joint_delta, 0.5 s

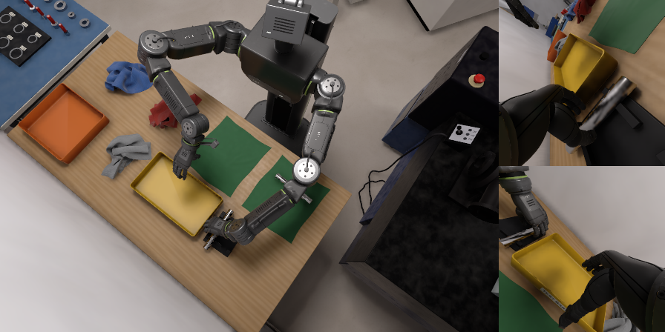R joints 116 31 -111 106 -108 68 -100, 554 -74 991, 0 0 -100, 100 0 0, 81, tips 13 -10 103, 18 89 104, 3 90 105, -11 90 102, -24 88 86. L joints 84 21 -94 41 126 -58 -88, 685 121 862, 28 0 -96, 1 100 0, 38, tips 13 -14 104, 18 -65 105, 3 -65 105, -10 -66 102, -24 -67 92. Torso joints 650. Base. Camera 705 287 2095, -24 -16 -96, -55 84 0

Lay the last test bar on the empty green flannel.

R500500500500499500501500 L481489496476509510475501t500500500i500500500m500500500r500500500l500500500
